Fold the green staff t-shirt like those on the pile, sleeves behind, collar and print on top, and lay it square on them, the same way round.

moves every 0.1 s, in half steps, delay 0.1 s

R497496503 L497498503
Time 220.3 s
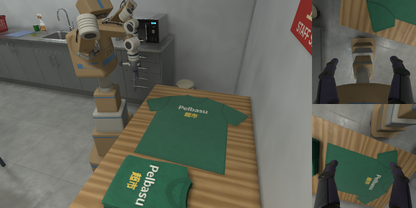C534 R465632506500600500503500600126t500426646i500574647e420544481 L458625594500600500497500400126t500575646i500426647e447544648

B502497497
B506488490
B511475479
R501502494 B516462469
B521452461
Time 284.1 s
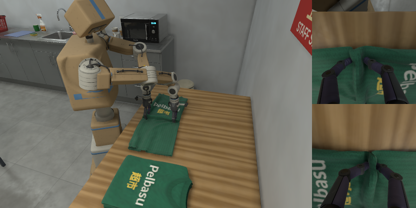C534 R525704505505600498472500404003t500506641i500526644e485606474 L478703519500600500529500596026t500506646i500463646e468603562

R496502499 Lt500496500
Ri500462482 Lt500496498i500509499
Lt500486492i500527494
Lt500477484i500542484
L499502502t500476484i500541482
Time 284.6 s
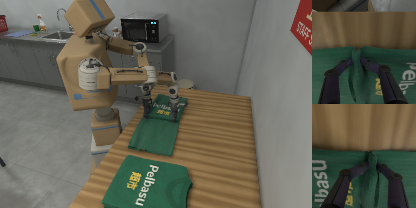C534 R525704505505600498472500404002t500507642i500526644e485607474 L478704519500600500529500596005t500496642i500475644e468603562

Ri500461482 Lt500477485
L499502502
L498502500i500537483
R495504497
Li500538482
R496502499
hold
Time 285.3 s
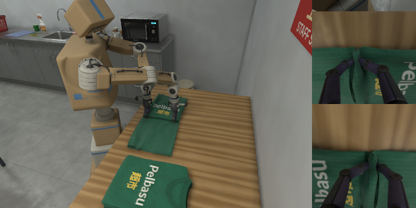C534 R525704505505600498472500404002t500507642i500526644e485607474 L478704519500600500529500596002t500494642i500475644e468603562

hold
hold
L498504500
hold
L498502500
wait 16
R495494497 L496492501
R498482499 L496480501502500500500e502498500
R498472499 L496470499e502496508
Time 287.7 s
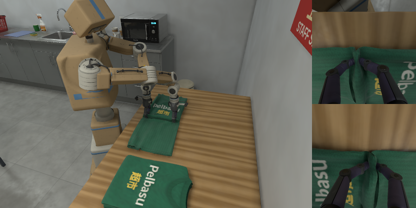C534 R525703505505600498472500404002t500507642i500526645e485606474 L478703519500600500529500596002t500495643i500476644e468603562

R496464499 L496464499e504492507
R495458497 L496460501i500538482
R495456497 L496458501
R495452497t500521484 L498454500e506464501
R495452497 L498452499e505462497
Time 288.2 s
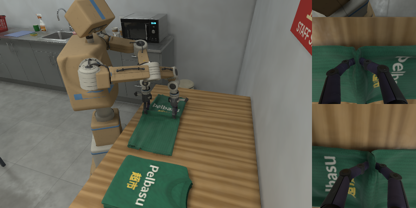C534 R525694505505600499472500404002t500506642i500525645e489599470 L478693519500600500529500596002t500495643i500476644e469599565

R497448497 L498448499
R496448499 L496448501
R496446499 L498448500e504460501
R496446499 L498446500
R496446499 L498446500e499452502
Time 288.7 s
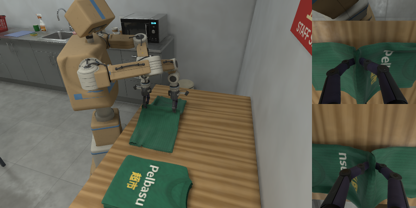C534 R525681505505600499472501404002t500506642i500525645e491589466 L478681519501600500529500596002t500495643i500476644e470589566

R496446499 L496448501e496446499
R496448499 L496448501
R498450499 L498450500e494456501
R498454499 L498454500e492454500
R496454499 L498456500
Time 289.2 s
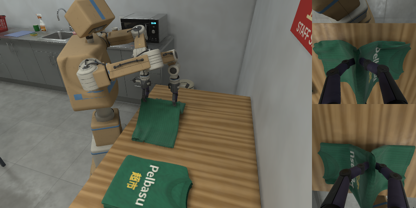C534 R525668505506600499472501404002t500506642i500525645e492581464 L478668519500600500529500596002t500495643i500476644e469577566

R496458499 L496460501
R496462499e493472506 L498462500
R496468499e493474506 L498468500
R496474499 L498472500
R496484499500500502500 L496484501
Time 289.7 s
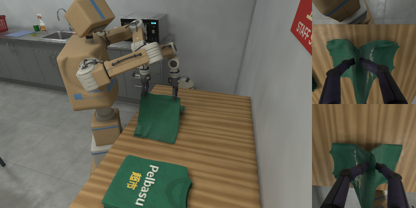C534 R525659505505600499472501404002t500506642i500525645e491573463 L478658519500600500529500596002t500495643i500476644e467568567

hold
hold
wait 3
R498498500
hold
R496498501
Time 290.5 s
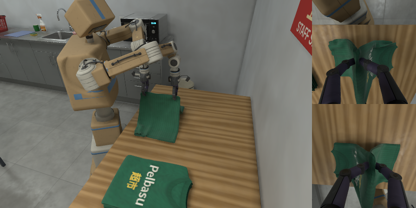C534 R525658505504600499472501404002t500506642i500525645e490572464 L478657519500600500529500596002t500495643i500476644e467567567

hold
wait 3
R498484499500500498500 L498486500500498500500
R498472499 L498476500e492476502
R496468499498500499500 L498470500500500500500e489470498
R496470499 L498472500e489472498
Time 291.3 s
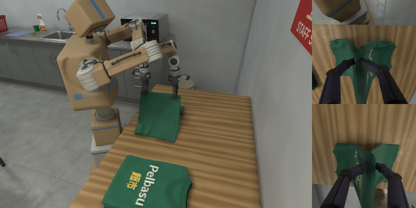C534 R526655505505600499472501404002t500506642i500525645e490571464 L478655519500600500528500596002t500495643i500476644e466565567

R496470499500502500500e491478506 L498470500
R496470499e492476500 L499470502500502500500
R497466497 L499466502
R497466497502502500500 L499466502502502500500
R497466497502504500500 L499466502502504500500
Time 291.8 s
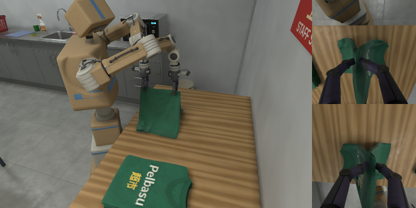C534 R525648504506600499471500404002t500506642i500525645e488565464 L478648519500600500529500596002t500495643i500476644e464559567

R497464495e490476500 L498466500
R497462495500504500500e488472501 L500462502502504500500e483470498
R495462495502506500500 L501462504502504500500e478462493
R497460495502506500500 L501460504502506500500
R496460493502506500500 L501460504502506500500
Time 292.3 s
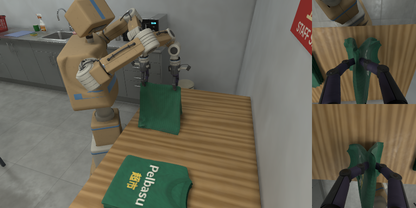C534 R525639504506600500467502406002t500506642i500525645e486558462 L479639519501600502532498595002t500495643i500476644e460552567

R497460495502506500500 L501462504502506500500
R496460493502506500500e487474497 L503460505504506499500
R498458490502508500500 L504456507504508499500
R497454488504510499500 L506454507504512499500
R499454488506514499500 L508454508505514497500e470468486
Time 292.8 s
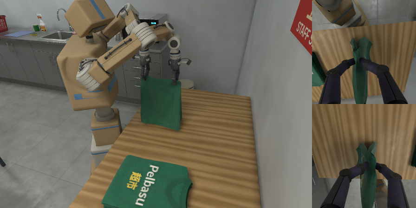C534 R526629502507600502462504408002t500506642i500525645e483552460 L480629521501600504538495592002t500495643i500476644e456545566

R499452486508516500500 L511454512507516496500e463462482
R499454486508518500500e487474480 L513454513507516496500e465468481
R499456486508518500500 L515456513507518496500
R499462486508518498500 L515464513507518496500
R499468486507518496500 L515468513507518494500
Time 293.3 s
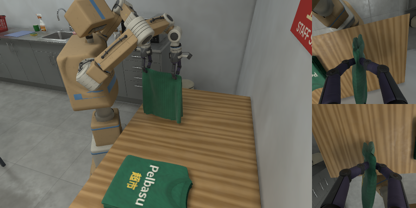C534 R526618498508599507449510415002t500506642i500525645e481545454 L484618523505599509550489586002t500495643i500476644e447537562

R499476486507516496500 L515476513505518495500
R497480488507516496500 L515482511505518495500
R497484488505516497500e496490474 L515484511507516494500
R497484488505516497500e492488475 L515484511507516494500
R495484489505516495500 L517482510507516494500t500478483
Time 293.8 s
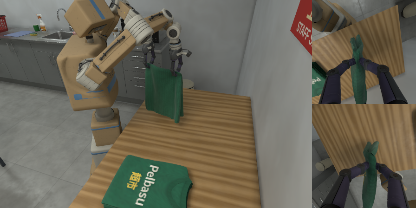C534 R527612495513598512436518425002t500506642i500525645e480541444 L490612527511598514564482575002t500495643i500476644e443533558

R495484489507516494500 L517484510505516495500
R496484491507516494500 L517486510505516495500
R498486490505516495500 L517486510505518495500
R496486491505516495500 L517488510504516493500
R496486493505516495500 L517488510504516493500
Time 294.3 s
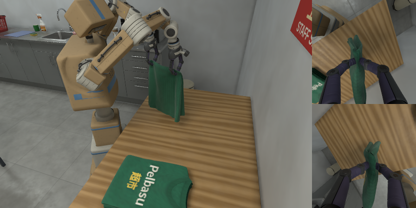C534 R527609492519597515428524435002t500506642i500525645e479540438 L494609529517597516572476565002t500495643i500476644e441532557

R496486493505516495500 L517488510504516493500
R496488493505516495500 L516488509504516493500
R494490493505516495500 L516488509504516493500
R494490493505516495500 L518490508504516493500
R496490493504514493500 L518490508504516493500
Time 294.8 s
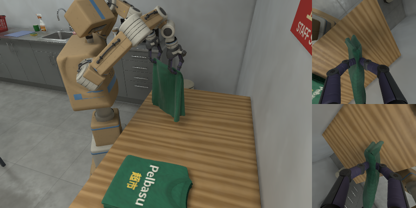C534 R527606490526595517421531447002t500506642i500525645e478540433 L500606531525595517579469553002t500495643i500476644e440531557

R497490495503514493500e492492492 L516490509504514493500
R495490495503514493500e488488494 L516492509503514493500
R495490497503514493500e488490494 L516492507503514493500
R495492497503514495500e493496496 L516492507503514493500
R495492495503514495500 L516492507503514493500e510506508
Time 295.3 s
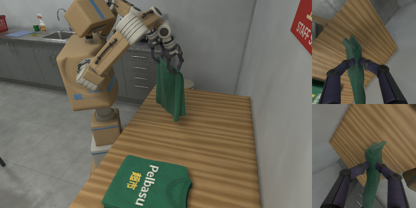C534 R527604488534593516417538459002t500506642i500525645e476538430 L506605532533593517583463541002t500495643i500477644e439531558

R495494495503512493500 L516494507503514493500e515506513
R496494499503512493500 L515494505503512493500e513506511
R496494499503512493500 L513494505503512493500
R496494499503512495500 L513494505501512494500
R496494499503510495500 L513496505501512494500
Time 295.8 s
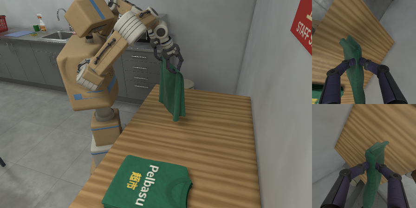C534 R527603486541590514415543470002t500506642i500525645e475537429 L511603533540591515585458530002t500495643i500477644e441531561

R496494499501510496500 L512496506503510493500
R496496499501510494500 L511496504503510495500
R494496499501510494500 L511496504501510496500
R494496499501508496500 L511496504501508496500
R496496501501508496500e494492508 L509498504501508494500
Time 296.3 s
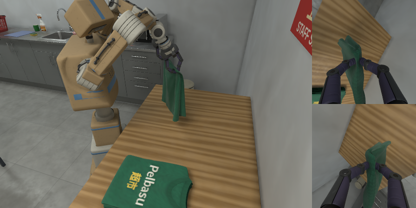C534 R527603486546588511415548479002t500506642i500525645e474536429 L515603534545588512586453521002t500495643i500477644e442531563

R496496501501508496500 L509498504501508494500
R496496501501508496500e490490510 L507496504499508496500
L503496503
hold
hold
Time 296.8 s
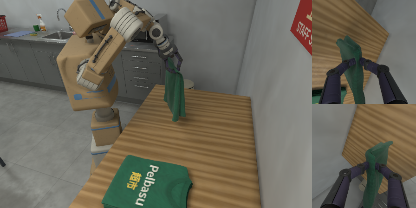C534 R527603485550586509415550484002t500506642i500525645e472534430 L518603534549587509585450516002t500495643i500477644e442531565

hold
hold
hold
hold
hold
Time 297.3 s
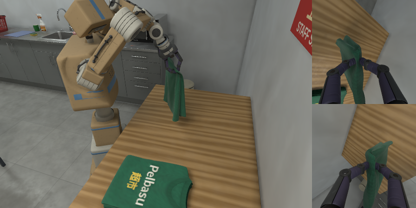C534 R527603485550586509415550484002t500506642i500525645e472534430 L518603534549587509585450516002t500495643i500477644e442531565

hold
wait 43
B498496497
B496490492
B492483487
L496496493502500500500 B489477481
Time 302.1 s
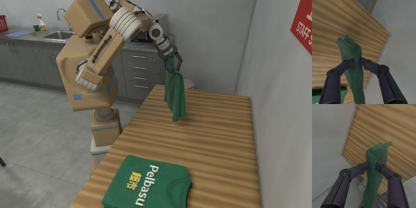C534 R526603483550586508415550485002t500506642i500525645e470534427 L518603532549587508585450515002t500495643i500477644e442531562

B486470476
B483465472
L498498500 B480459467
B478456464
B476452461
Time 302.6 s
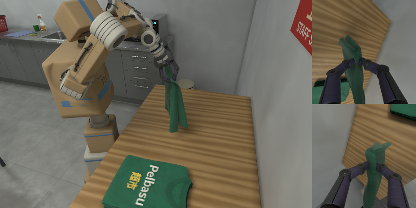C534 R518603455550586504414550493002t500506642i500525645e458534405 L515603504549587505587450507002t500495643i500476644e442531541

B473448458
B472446456
B472445455
B473446455
B473446455
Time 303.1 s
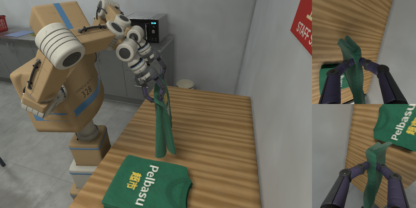C534 R500603410550586497414550506002t500506642i500525645e433534370 L503603459550587497587450494002t500495643i500476644e438531507

B474449458
B474449459
B477454463
B479457465
B481462469
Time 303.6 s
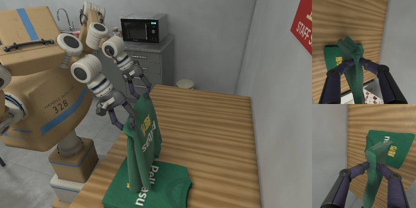C534 R475603368549586489416550519002t500506642i500525645e403534339 L486603416549587490585450481002t500495643i500476644e428531474

B484467473
B487474479
B490479483
B493486489
Ri500462481 B497493494
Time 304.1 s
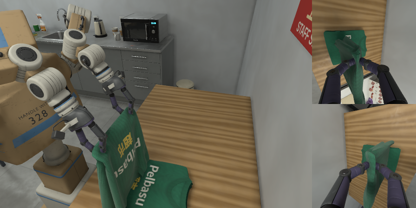C534 R457603345548586485418550526002t500506642i500525645e383534323 L472603392548587485583450474002t500495643i500476645e420531455

hold
hold
hold
hold
Li500538481
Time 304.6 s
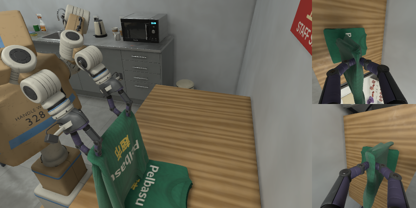C534 R455603343548586484418550527002t500506642i500525645e380534321 L471603390547587485582450473002t500495643i500476645e419532453

hold
hold
hold
hold
hold
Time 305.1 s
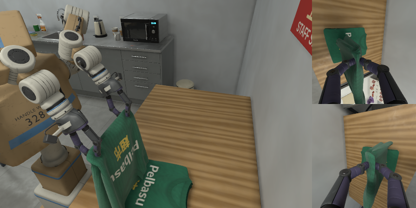C534 R455603343548586484418550527002t500506642i500525645e380534321 L471603389547587485582450473002t500495643i500476645e419532453

hold
hold
hold
hold
hold
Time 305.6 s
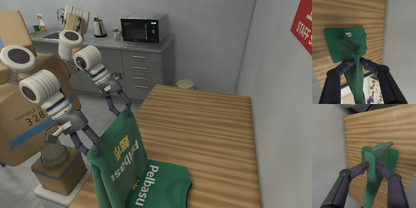C534 R455603343548586484418550527002t500506642i500525645e380534321 L471603389547587485582450473002t500495643i500476645e419532453

hold
hold
hold
hold
hold
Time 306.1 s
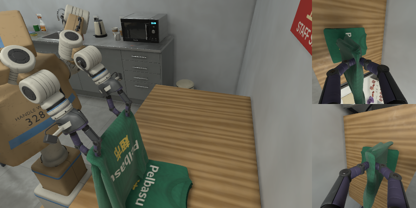C534 R455603343548586484418550527002t500506642i500525645e380534321 L471603389547587485582450473002t500495643i500476645e419532453

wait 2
R507496503 L505496505500500498500
R515496503500500498500 L512494506497502497500
R521496503499500496500 L518494506497502497500
R522494505499500496500 L522496505499500496500
R524494505499500494500 L524494505499500496500
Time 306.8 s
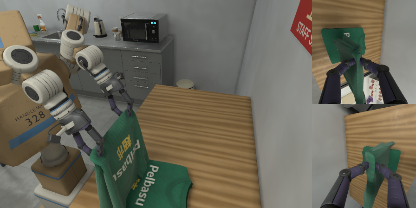C534 R458602343549586484419551527002t500506642i500525645e382534322 L473602390549586483581449473002t500495643i500476645e420532454

R525494502499500494500 L526494504499500494500
R528494504497500495500 L526494504497500495500
R530494503497500495500 L528496506497500495500e523514501
R532494505498500492500 L532496505499500494500e524518498
R534494504498500492500 L534496504498500492500
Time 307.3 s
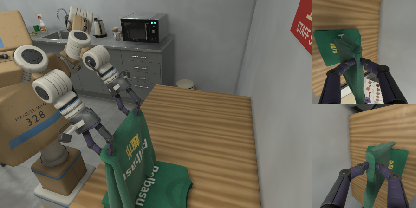C534 R465602343552584482421555526002t500506642i500525645e385535325 L481602390552583482579445474002t500495643i500476645e423533454

R533494503498500492500 L533494503498500492500
R533496503498500492500 L534496504496498493500
R535496502498498492500 L535496502496498493500
R537496502498498490500 L535496502498500490500e522520497
R539496501496500491500 L537496502498500490500
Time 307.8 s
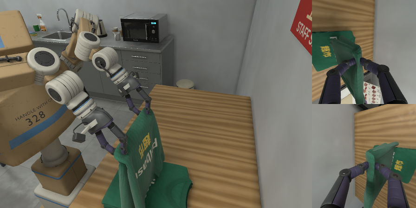C534 R475601343557580482424560525002t500506643i500525645e390538328 L491601390557580481576440476002t500495643i500476644e427536453

R539496501496500491500 L539496501498500490500
R539494501498500490500 L539496501496500491500
R539496499498500490500 L539496501496500491500e524524497
R541496499498500490500 L539498501498500490500e525528494
R541496499498500490500 L539498501498500490500
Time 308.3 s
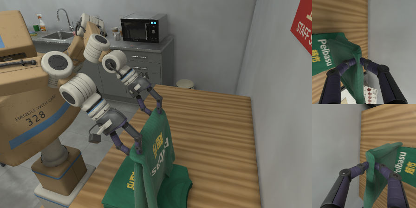C534 R486601343563575480429566523002t500506643i500525645e394541332 L501601390563575479571434477002t500495643i500476644e432541453

R539498499497500488500 L537498500496500491500
R537498500495500489500 L537498500496500491500
R536500498496500491500 L536498498498500490500e520530489
R536500498498498490500 L536500498498500490500e520532487
R534502498498498490500 L534502498496500491500e516528490
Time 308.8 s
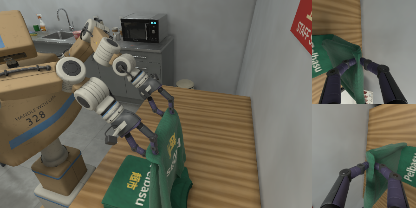C534 R498601342569569478434572521002t500506643i500525645e400546336 L512601389569569478566428479002t500495643i500476644e436546452

R534502496497500488500 L534502498495500489500e516530490
R532500497497500488500 L533502499497500488500e518534490
R532500497498500490500 L531502499498500490500
R530502497498500492500 L528502498496500493500
R528502498496500491500 L528502498496500491500
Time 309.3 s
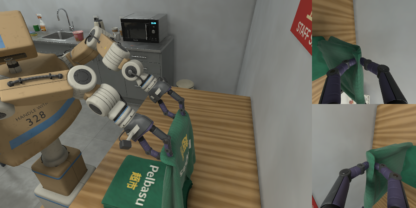C534 R508602341574563477440578519002t500506643i500525645e404551339 L522602388574563477560422481002t500496643i500477644e440553450

R524502498496500491500 L524502498498500490500
R522502497498500492500 L522502499498500492500e513534487
R520502497498500492500 L520500497498500492500i500537482e513536487
R520502497498500492500 L520504499499500494500
R518502498499500494500 L516504498499500494500
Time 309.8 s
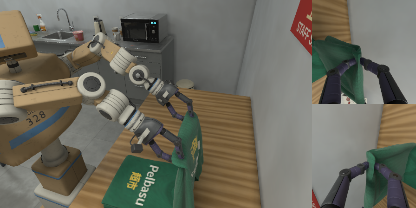C534 R515603339578557475445582517002t500506643i500525645e407556342 L530603387578557475555418483002t500496643i500477644e442559448

R514500497499500494500e516532507 L514500499497500495500
R506498499 L506498501
R498498499
L495498503500500498500
hold
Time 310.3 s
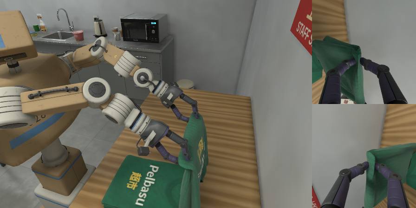C534 R519604339580554475448584516002t500506643i500525645e409560343 L534604386580555475552416484002t500496643i500477644e443562447

hold
hold
hold
hold
L493498504
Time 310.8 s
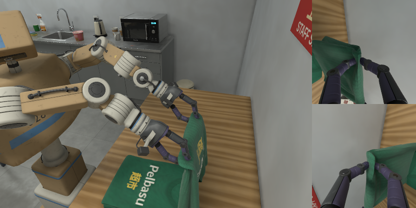C534 R519604339580554475448584516002t500506643i500525645e409560343 L534604386580554475552416484002t500496643i500477644e443562447

hold
hold
hold
R494498499
hold
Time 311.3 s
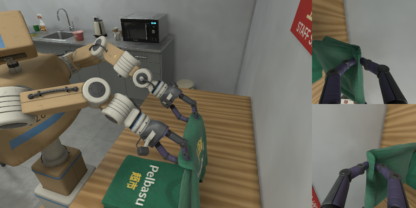C534 R519604339580554475448584516002t500506643i500525645e409560343 L533604386580554475552416484002t500496643i500477644e443561448

hold
hold
hold
hold
hold
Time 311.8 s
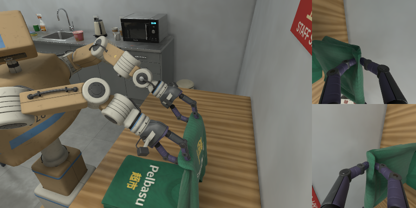C534 R519604339580554475448584516002t500506643i500525645e409560342 L533604386580554475552416484002t500496643i500477644e443561448

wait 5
R492506500 L492506502
R488516501 L488514503502498501500e504522493
R488522501e505518485 L489520505
R488522501500500502500e505522487 L489524507
R488522503 L487524507
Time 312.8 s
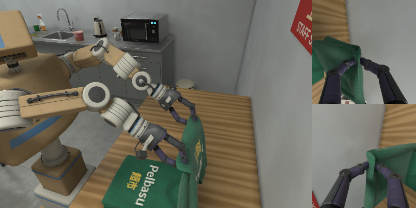C534 R518608339580555475448584516002t500506643i500525645e409561340 L532608386580555476553417484002t500496643i500477644e444563448

R486522503 L485524508
R483524506 L483526508500500502500
R481526506500500502500 L483526506
R481526505 L479524509500500502500
R477524505500500502500 L478524509
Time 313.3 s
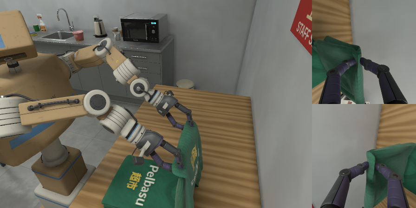C534 R515615340579556475447583516002t500506643i500525645e409563337 L529615387579556476554417483002t500496643i500477644e446564451

R473522508 L474522510500500502500
R470522511500500502500 L470524511
R466524512 L466522512500500502500
R462524513503500503500 L462524513501500504500
R461524511 L462524513501500504500
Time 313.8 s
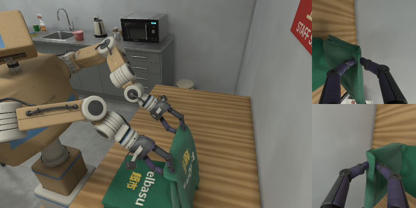C534 R508622342578557476445582517002t500506643i500525645e408563333 L522622390578557476555418483002t500496643i500477644e448564455

R463526511501500504500 L462526513
R463528511 L464526512501500504500
R464528512501500504500 L464528512
R464528512 L464528512503500503500
R466528512501500504500 L464530512503500503500
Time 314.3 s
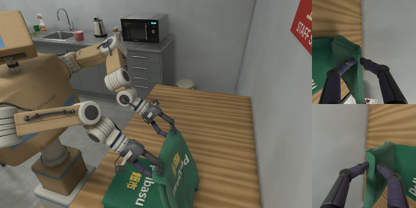C534 R499630345577560476443580518002t500506643i500525645e407564329 L513630392577560476557420483002t500496643i500477644e450565458

R463530511501500504500e502506500 L464530512501500504500
R463530511501500504500 L466528512501500504500
R464530512501500504500 L466530514501500504500
R466530512501500504500 L464530512501500504500
R464530512501500504500 L464530512503500503500
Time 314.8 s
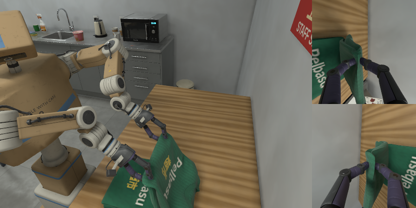C534 R490638347575562477441578518002t500506643i500525645e408565328 L505638395575562477560422482002t500496643i500477644e451567459

R463530511501500504500 L463528511503500503500
R463530511501502504500 L464530512501500504500
R466530512501502504500 L466530512501500504500
R468528514501500504500 L468530514501500504500
R468528512501500504500 L466528512501500504500
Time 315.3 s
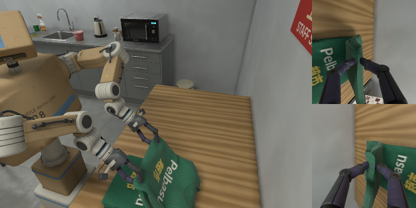C534 R482647350573565477438576519002t500506643i500525645e409569328 L496647398573565478562424481002t500496643i500477644e452571458

R467528510501500506500 L466528512501500504500
R468528512 L467526510503500503500e497510486
R470526511501500504500 L471526509503500503500e494504485
R470526511503500503500 L472526511503500503500
R471524509503500503500 L472524511501498504500
